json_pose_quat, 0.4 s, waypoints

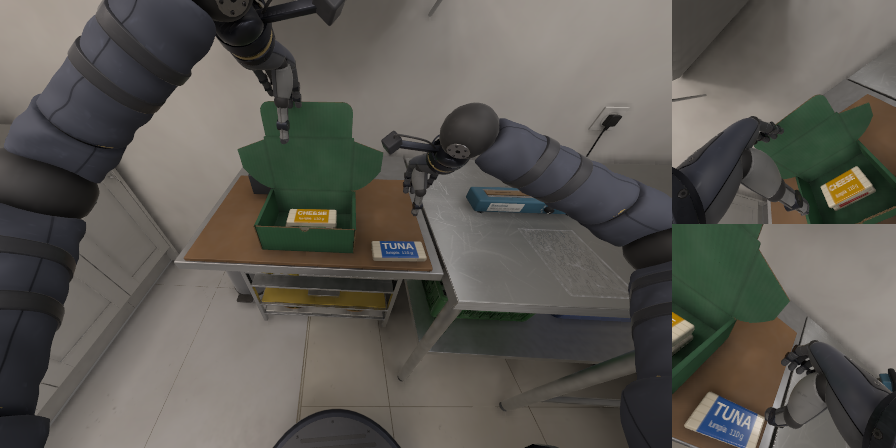R 548 -209 942, 0 0 -100, 99 -12 0, 68, tips 15 5 124, 21 88 125, 4 88 125, -12 89 121, -27 89 109. L 573 54 1120, 20 -3 -98, -97 11 -20, 96, tips 15 12 123, 21 -106 124, 4 -106 125, -13 -107 122, -28 -104 102. Base. Head -3 43. Camera 132 -5 1258, 73 -4 -68, -6 -100 0
{"right": {"position": [0.548, -0.209, 0.942], "rotation": [0.000, -0.749, -0.662, 0.001], "gripper": 0.068, "thumb": [0.015, 0.005, 0.124], "index": [0.021, 0.088, 0.125], "middle": [0.004, 0.088, 0.125], "ring": [-0.012, 0.089, 0.121], "little": [-0.027, 0.089, 0.109]}, "left": {"position": [0.573, 0.054, 1.120], "rotation": [0.066, -0.662, 0.743, -0.077], "gripper": 0.096, "thumb": [0.015, 0.012, 0.123], "index": [0.021, -0.106, 0.124], "middle": [0.004, -0.106, 0.125], "ring": [-0.013, -0.107, 0.122], "little": [-0.028, -0.104, 0.102]}, "base": [0.000, 0.000, 0.000], "head": [-0.061, 0.750]}

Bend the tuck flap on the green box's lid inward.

{"right": {"position": [0.548, -0.209, 0.941], "index": [0.021, 0.089, 0.125], "little": [-0.027, 0.091, 0.109]}, "left": {"position": [0.645, 0.047, 1.146], "rotation": [0.087, -0.660, 0.740, -0.097], "ring": [-0.013, -0.106, 0.122]}}
